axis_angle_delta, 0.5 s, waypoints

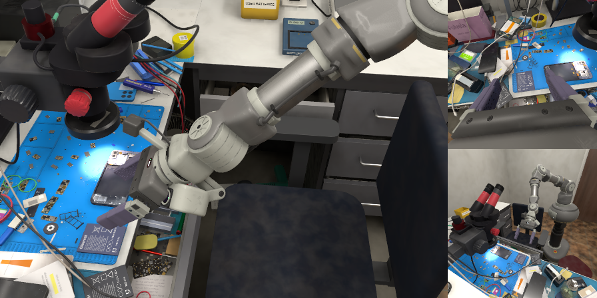R 642 356 137, 54 55 -64, 71 -70 0, 94. Camera 159 519 727, 55 -45 -71, -63 -78 0

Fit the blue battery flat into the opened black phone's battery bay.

position: 0.0 0.0 -7.3; rotation: -0.03 -0.44 0.90 0.1
